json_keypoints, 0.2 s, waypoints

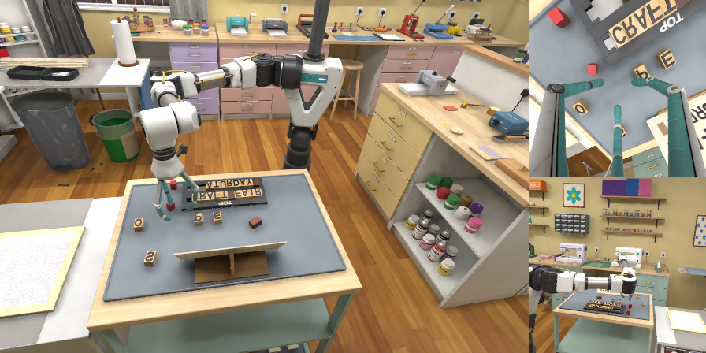R 619 -410 67, 0 2 -100, 72 69 2, 61, tips 0 -36 199, 32 19 200, -33 19 200. Base. Camera 1223 -127 721, -78 -2 -63, -8 99 6
{"arm": {"points": [619.0, -412.2, 187.1, 589.7, -437.8, 66.5, 648.4, -381.3, 67.8], "thumb": [0.0, -36.2, 199.3], "index": [31.9, 18.7, 199.9], "middle": [-33.2, 18.8, 199.5]}, "base": [0.0, 0.0, 0.000]}

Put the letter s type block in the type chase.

{"arm": {"points": [643.1, -416.0, 187.3, 605.7, -424.8, 66.7, 682.8, -402.2, 67.9], "thumb": [0.0, -36.2, 199.6], "index": [32.0, 18.8, 199.9], "middle": [-31.8, 18.2, 199.5]}, "base": [0.1, -0.1, 0.000]}
